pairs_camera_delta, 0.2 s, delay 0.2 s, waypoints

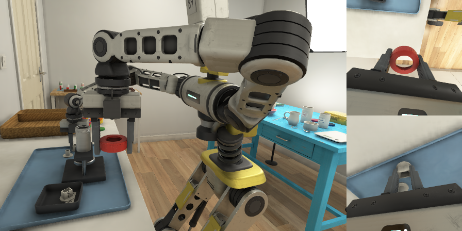R -438 137 1000, -5 97 25, 98 1 19, 26. L -130 70 484, -6 97 25, 98 1 20, 56. Base. Camera 431, 6 -97 -25

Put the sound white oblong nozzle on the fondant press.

R: position x=+10 y=-47 z=-25 rotation rx=-0.3 ry=+5.2 rz=+1.4 grip=-6 | L: position x=+0 y=+0 z=+0 rotation rx=+0.2 ry=-0.1 rz=+0.0 grip=-10 | base forward=+0 left=+0 turn_left=+0.0
